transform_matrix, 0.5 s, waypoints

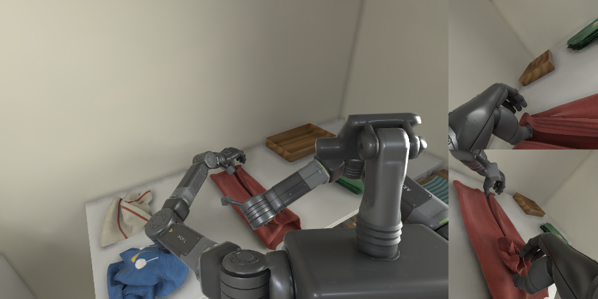R 428 124 39, 23 -12 -97, 86 -44 26, 35, tips 15 22 124, 21 72 125, 4 72 125, -13 72 122, -27 74 109. L 736 198 33, 37 -33 -87, -64 58 -50, 36, tips 15 -22 124, 21 -72 125, 4 -72 125, -13 -73 122, -27 -74 109. Base. Camera -189 249 675, 86 1 -51, -2 -100 -5
right matrix: 0.451 0.863 0.227 0.428 0.892 -0.436 -0.116 0.124 -0.001 0.255 -0.967 0.039; gripper: 0.035; thumb: 0.015 0.022 0.124; index: 0.021 0.072 0.125; middle: 0.004 0.072 0.125; ring: -0.013 0.072 0.122; little: -0.027 0.074 0.109
left matrix: -0.669 -0.645 0.370 0.736 -0.743 0.581 -0.332 0.198 -0.001 -0.497 -0.868 0.033; gripper: 0.036; thumb: 0.015 -0.022 0.124; index: 0.021 -0.072 0.125; middle: 0.004 -0.072 0.125; ring: -0.013 -0.073 0.122; little: -0.027 -0.074 0.109
base: 0.000 0.000 0.000

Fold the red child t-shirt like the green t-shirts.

right matrix: 0.417 0.904 0.091 0.438 0.909 -0.414 -0.052 0.114 -0.010 0.104 -0.995 0.081; thumb: 0.015 0.021 0.124; ring: -0.012 0.072 0.121
left matrix: -0.670 -0.726 0.154 0.727 -0.743 0.656 -0.135 0.189 -0.003 -0.205 -0.979 0.070; ring: -0.013 -0.072 0.121; little: -0.027 -0.074 0.110
